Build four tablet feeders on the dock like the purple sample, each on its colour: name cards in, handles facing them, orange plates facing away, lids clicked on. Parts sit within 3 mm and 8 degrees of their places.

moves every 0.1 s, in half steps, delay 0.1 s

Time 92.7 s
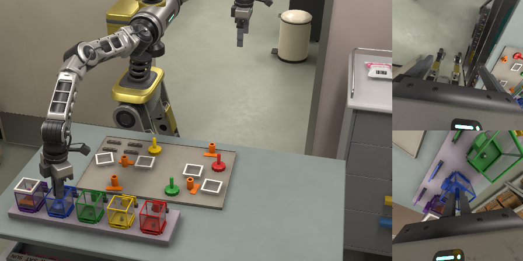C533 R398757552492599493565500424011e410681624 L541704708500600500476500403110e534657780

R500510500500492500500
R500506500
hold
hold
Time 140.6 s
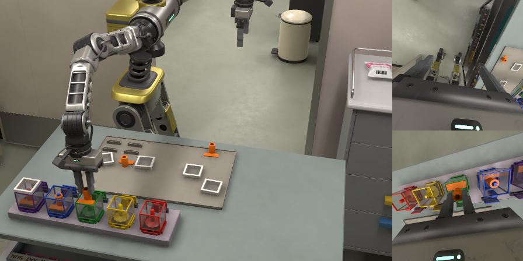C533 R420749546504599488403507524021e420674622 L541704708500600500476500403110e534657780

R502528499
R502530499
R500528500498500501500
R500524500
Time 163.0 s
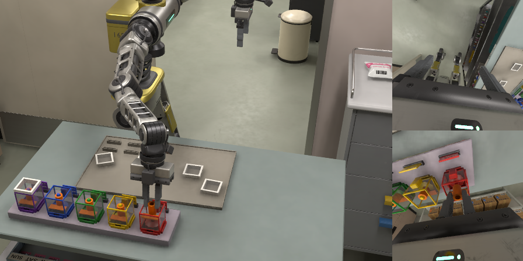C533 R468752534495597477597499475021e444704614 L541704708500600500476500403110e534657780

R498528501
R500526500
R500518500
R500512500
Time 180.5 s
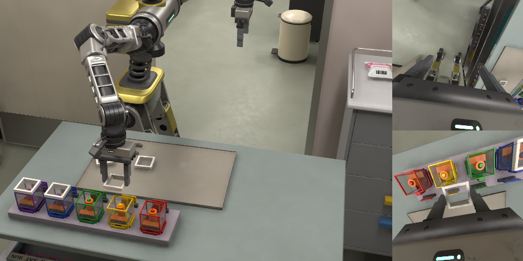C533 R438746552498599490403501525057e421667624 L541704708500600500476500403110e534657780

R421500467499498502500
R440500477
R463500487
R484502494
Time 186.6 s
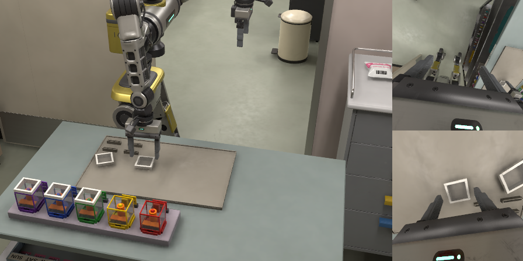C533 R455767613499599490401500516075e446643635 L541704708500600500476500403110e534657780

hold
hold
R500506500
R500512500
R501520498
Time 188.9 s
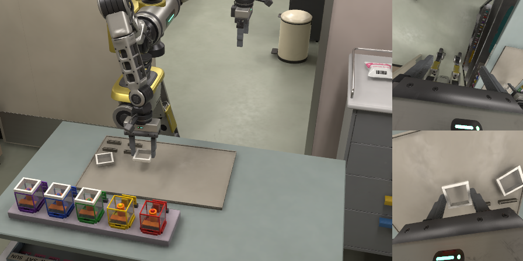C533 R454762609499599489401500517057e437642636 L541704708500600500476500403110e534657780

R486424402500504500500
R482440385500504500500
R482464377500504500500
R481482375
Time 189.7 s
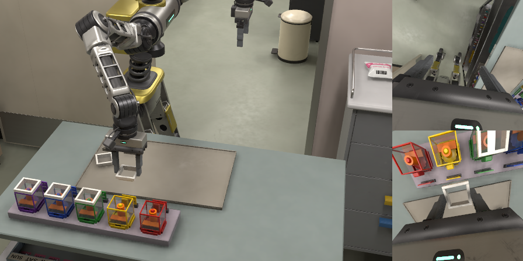C533 R448745561499600491402501521057e422659628 L541704708500600500476500403110e534657780

R485502407497504503500
R488500423
R490500447498502501500
R492504469
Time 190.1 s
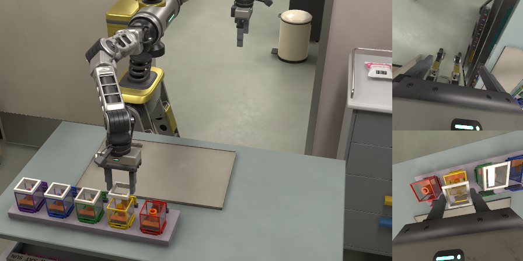C533 R445745543498599490403500523057e429676618 L541704708500600500476500403110e534657780

R496506485498502501500
R497510495
R500510500
R500506500
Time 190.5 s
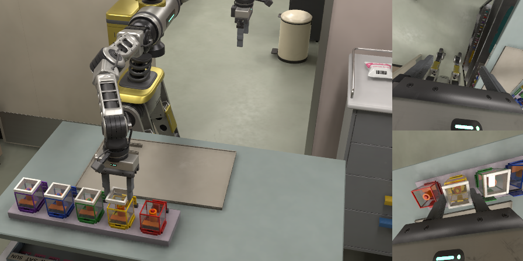C533 R444747540498599490403500524057e432683616 L541704708500600500476500403110e534657780

R500502500
hold
hold
R500508500
R499516498
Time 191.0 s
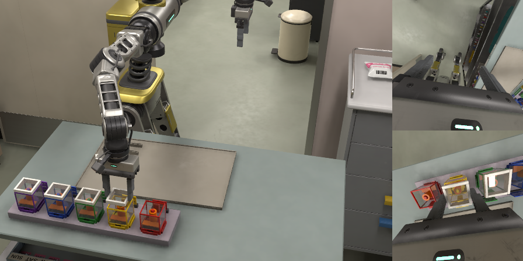C533 R444748540498599489403500524057e431683616 L541704708500600500476500403110e534657780

R499522498
R500520500
R502512499
hold
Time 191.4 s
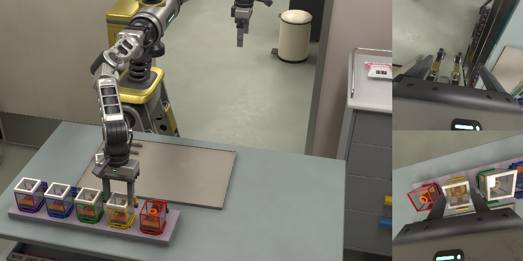C533 R444752540497599490403500524057e432685615 L541704708500600500476500403110e534657780

R500502500
hold
hold
R500510500
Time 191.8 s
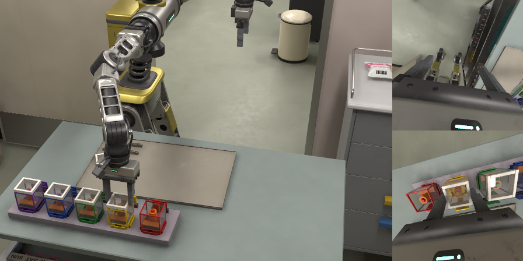C533 R444752540498599489403500524057e432685615 L541704708500600500476500403110e534657780

R500518500
R500526500
R500532500
R500534500
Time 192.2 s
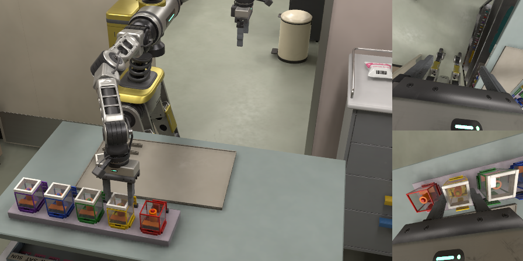C533 R444752540498599488403501524057e432686615 L541704709500600500476500403110e534657780

R500536500
R500526500
R500518500
R500510500
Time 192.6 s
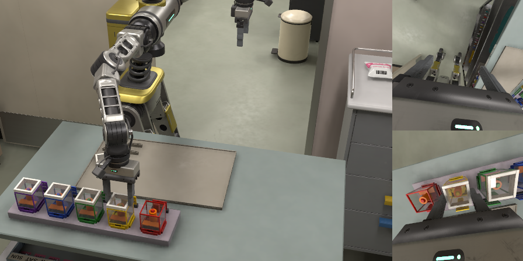C533 R444752540498599488403500524057e432686615 L541704709500600500476500403110e534657780

R500504500
R500502500
hold
hold
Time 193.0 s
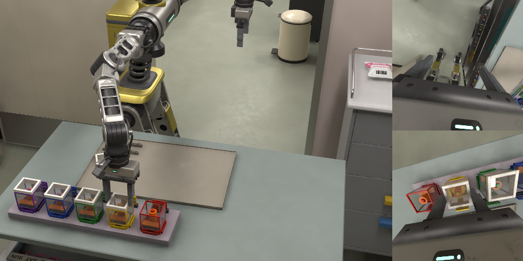C533 R444752540498599489403500524057e432686615 L541704708500600500476500403110e534657780

R501502502500500500512
hold
hold
hold
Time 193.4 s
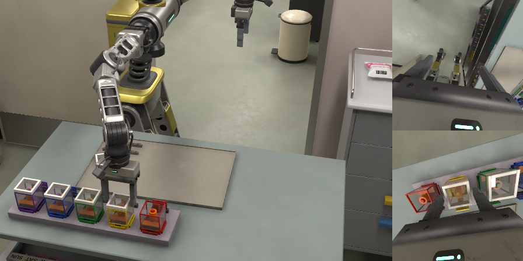C533 R444752540498599489403500524069e432685615 L541704708500600500476500403110e534657780

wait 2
R500486500
R501472502502500499500
R498456515504498499500
R492452533506494498500
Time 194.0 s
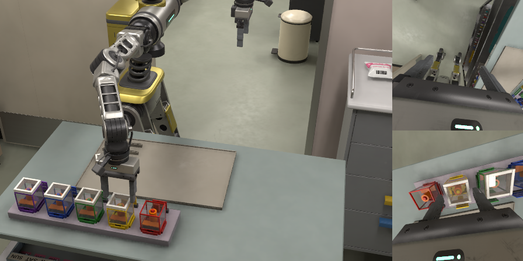C533 R444749540498599490403500524069e432684616 L541704708500600500476500403110e534657780

R484462556510490497500
R476480579514486498503
R469494601518482497500
R465498617522480496500
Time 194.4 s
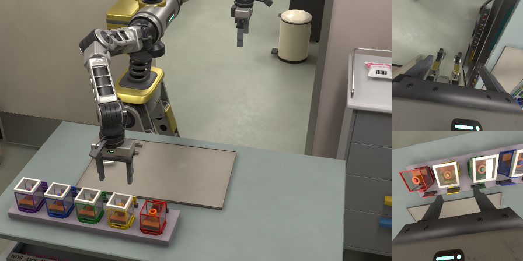C533 R440742554500600497401500516072e424670621 L541704708500600500476500403110e534657780

R465498623524480498500
R465500623523478500500
R465506623523478500500
R464514621523478500503
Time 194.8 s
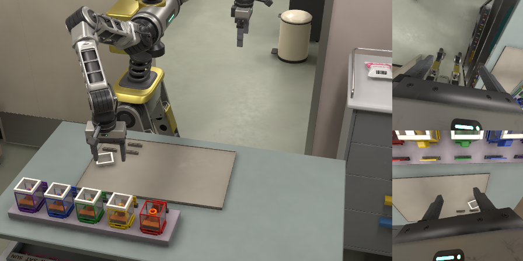C533 R432742580500599513400500501072e414657633 L541704708500600500476500403110e534657780

R464530621523478502500
R464546619523478502500
R466560606521480503500
R472566588518484504500
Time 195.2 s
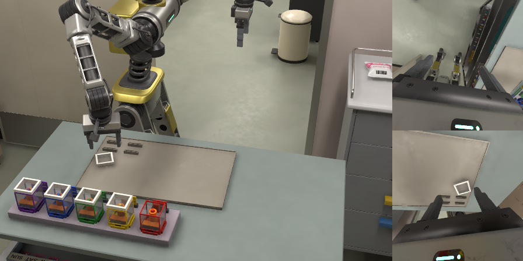C533 R425750605496596529401500485075e407652641 L541704708500600500476500403110e534657780

R478568566513488503500
R485562545509492502500
R494548522
R498532507501498502500
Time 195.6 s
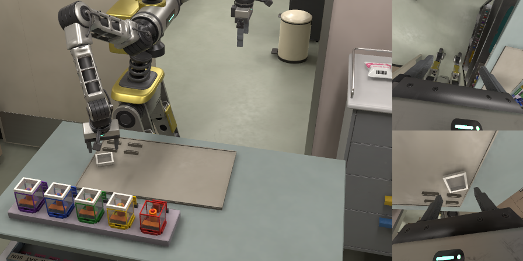C533 R421763618492593537403501478075e407655639 L541704708500600500476500403110e534657780

R500516500
hold
hold
hold
R500506500
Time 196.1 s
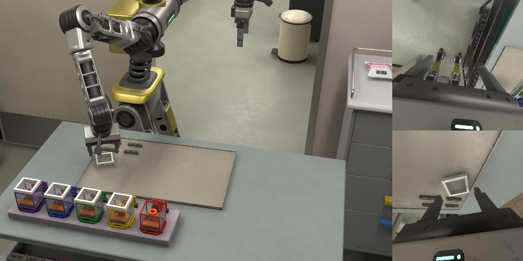C533 R420767618491593536403500477075e408657636 L541704708500600500476500403110e534657780

R499512498
R499520498
R500524500
R500522500
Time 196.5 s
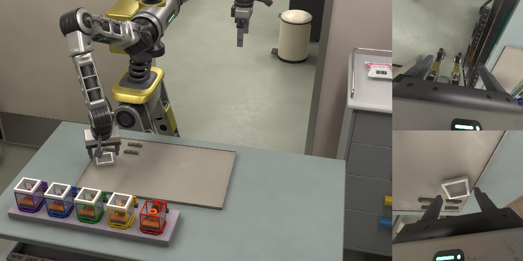C533 R420770618491593536403500477075e408658635 L541704708500600500476500403110e534657780

R500516500
R498508501
hold
hold
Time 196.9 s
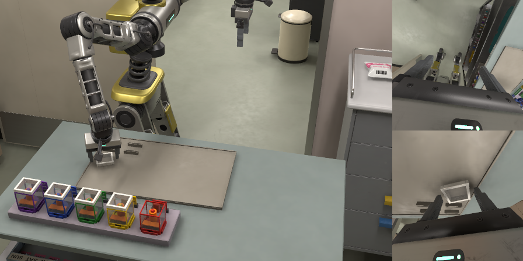C533 R420772618491593536403500477075e409660633 L541704708500600500476500403110e534657780

R502500499500500500473
hold
hold
hold
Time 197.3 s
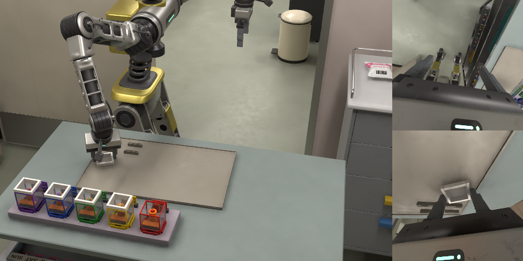C533 R420772618491593536403500477057e409661633 L541704708500600500476500403110e534657780

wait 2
R500486500
R499468498500498500500e488484518
R505446488500488500500
R512428476500478500500
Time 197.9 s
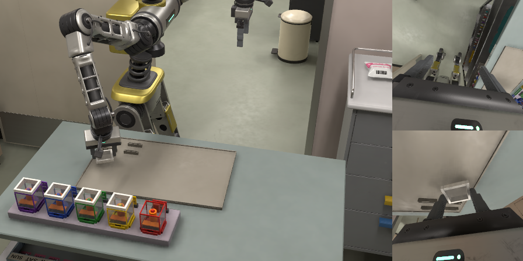C533 R420768618491593536403500476057e408659635 L541704708500600500476500403110e534657780

R520416457502460499500
R530412440502446499500
R535424429500434500500
R537440422500428500500
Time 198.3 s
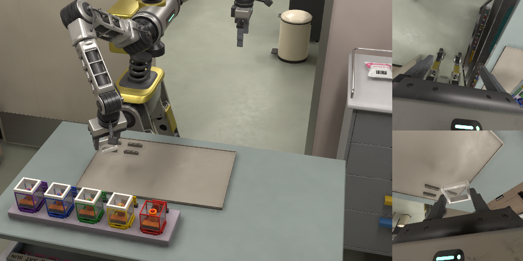C533 R425750608480593532416500446057e409653638 L541704708500600500476500403110e534657780

R540464419500426500500
R542484418500426500500
R542496418500426500500
R542500416500428500500
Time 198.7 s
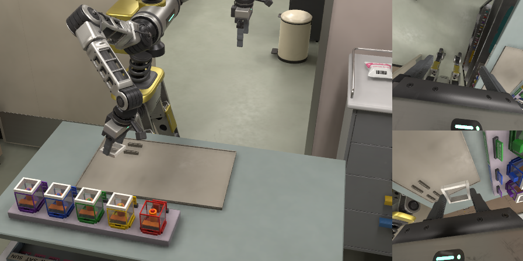C533 R434743591466593517456500410057e414656633 L541704708500600500476500403110e534657780

R542500416500428500500
R544502418499426498500
R546502417499424498500
R546500417499426498500
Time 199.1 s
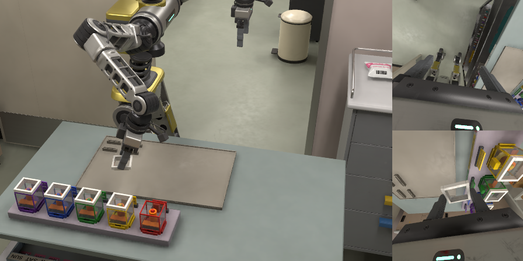C533 R443743573463593497508501400057e420663626 L541704708500600500476500403110e534657780

R548500417500426500500
R548500417498426501500
R549502419498426499500
R551500418499426498500
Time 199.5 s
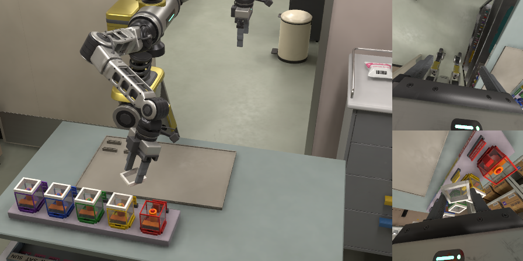C533 R455743553471593476564500423057e425674619 L541704708500600500476500403110e534657780

R551500420500426500500
R550500424498430501500
R541500437498440499500
R531500452499454498500
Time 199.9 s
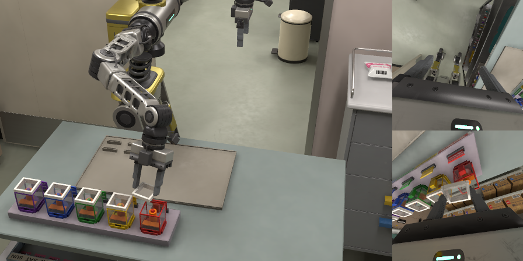C533 R464743539484593466591500459057e429683616 L541704708500600500476500403110e534657780

R519504470500472500500
R508512485500488500500
R505514495498496501500
R502514499
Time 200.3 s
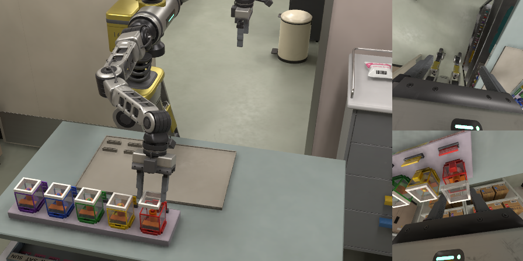C533 R467745534491593464597500475057e433696614 L541704708500600500476500403110e534657780

R500512500
hold
hold
hold
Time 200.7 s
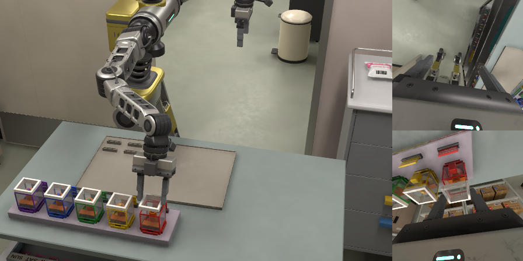C533 R467747534491593464597500476057e433697614 L541704708500600500476500403110e534657780

R500508500
R502516499500498500500
R502522499
R500520500
hold
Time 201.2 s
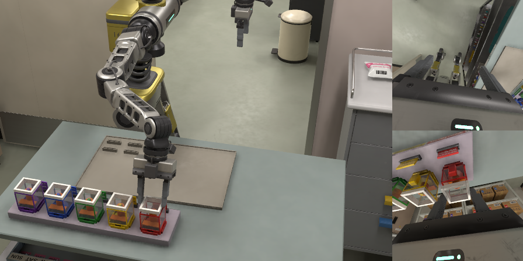C533 R468749534491593464597500477057e433698614 L541704708500600500476500403110e534657780

hold
R500502500
hold
R500504500
R500510500
R500518500
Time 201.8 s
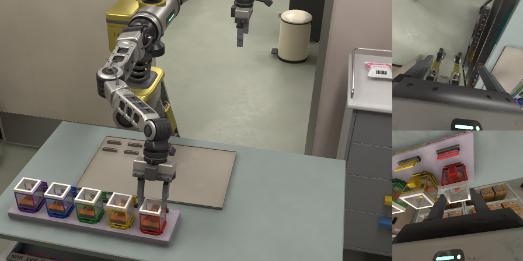C533 R468751534491593463597500477057e433697614 L541704708500600500476500403110e534657780

R500526500
R500532500
R500534500
R500534500
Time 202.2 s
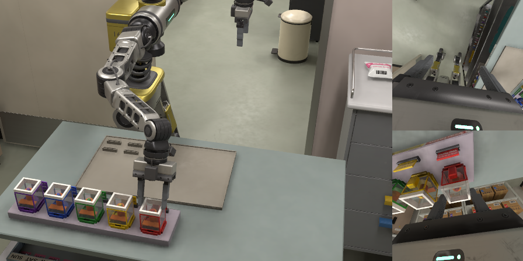C533 R468751534491592462597499477057e433698614 L541704709500600500476500403110e534657780

R500526500
R500518500
R500510500
R500504500
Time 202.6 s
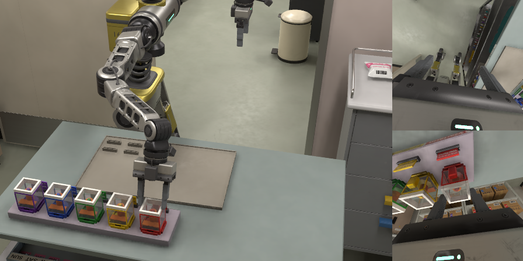C533 R468751534491592462597500476057e433697614 L541704709500600500476500403110e534657780

R500502500
hold
hold
R501502502502500499512
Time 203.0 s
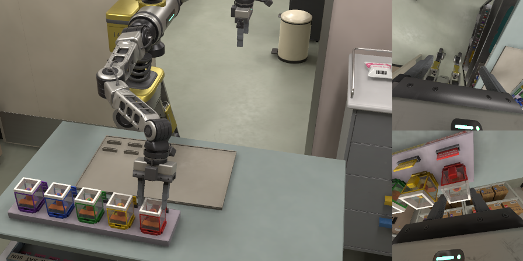C533 R468751534491593463597500477057e433698614 L541704708500600500476500403110e534657780

hold
hold
hold
hold
hold
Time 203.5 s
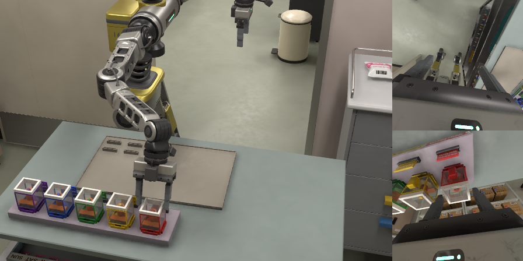C533 R468751534491593464597500477069e433698614 L541704708500600500476500403110e534657780

R499486498
R500468500
R500446500
R501428502500500500512
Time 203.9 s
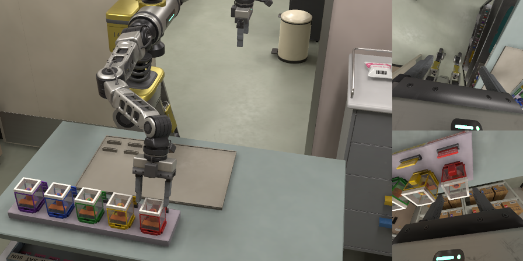C533 R468745534491593464597500477069e434697614 L541704708500600500476500403110e534657780

R498416517504500499500
R494412533506500498510
R493428545508500498500
R494454553510500497500
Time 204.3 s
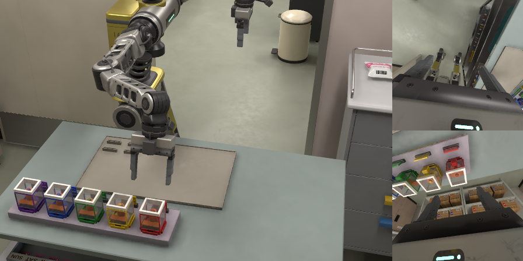C533 R467729538492594466597500477087e431691615 L541704708500600500476500403110e534657780

R494468555512500497500
R492474570514500496506
R488480603520500497500
R482490627526500495506
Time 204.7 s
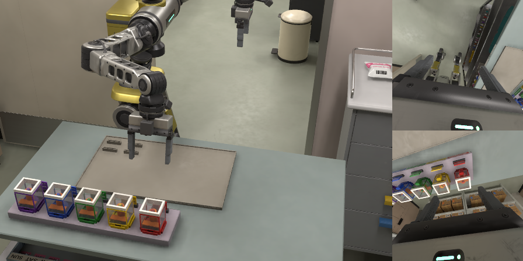C533 R466722552494597474597500477093e423678619 L541704708500600500476500403110e534657780

R482498633527500493500
R484502624525500493505
R486500609521500494500
R490500587518500497506
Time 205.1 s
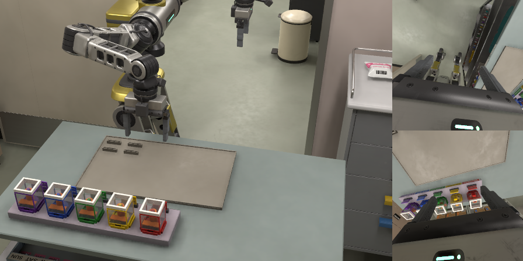C533 R461722579498600492597500476104e409669629 L541704708500600500476500403110e534657780

R494500564514500498500
R498500538510500497500
hold
R501500502
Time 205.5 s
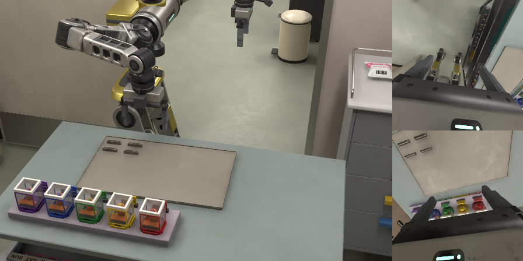C533 R460722591500600500597500476110e403666634 L541704708500600500476500403110e534657780

hold
hold
hold
hold
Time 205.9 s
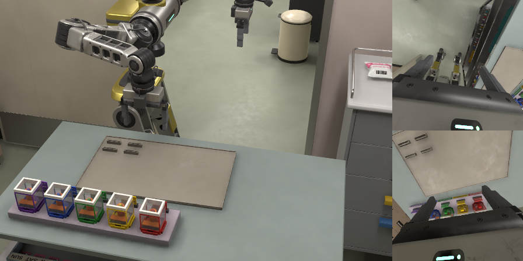C533 R460722591500600500597500476110e403666634 L541704708500600500476500403110e534657780

hold
hold
hold
hold
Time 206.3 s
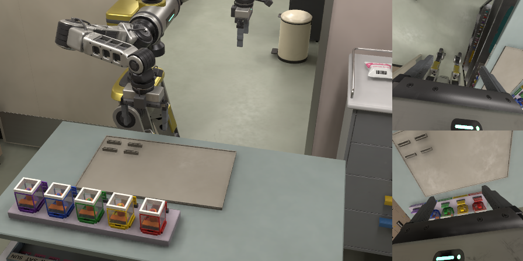C533 R460722591500600500597500476110e403666634 L541704708500600500476500403110e534657780

done
